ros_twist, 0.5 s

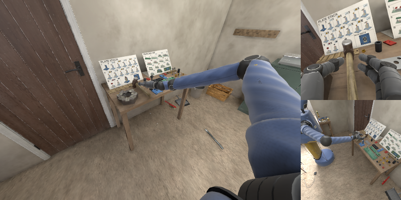R 1023 -159 887, 82 49 -30, 38 -85 -36, 39, tips 0 -30 175, 15 32 177, -15 31 177. Base. Head -14 38. Camera 141 -27 1381, 76 -19 -62, -24 -97 0

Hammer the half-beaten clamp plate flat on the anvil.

twist: {linear: {x: 0.002, y: 0.001, z: -0.010}, angular: {x: -0.01, y: 0.00, z: 0.00}}
gripper: {position: 0.046}
thumb: {thumb_x: 0.000, thumb_y: -0.011, thumb_z: 0.004}
index: {index_x: 0.000, index_y: 0.006, index_z: 0.002}
middle: {middle_x: 0.000, middle_y: 0.006, middle_z: 0.002}
cmd_vel: {linear: {x: 0.000, y: 0.000}, angular: {z: 0.000}}
head: {pan: 0.00, tilt: 0.00}
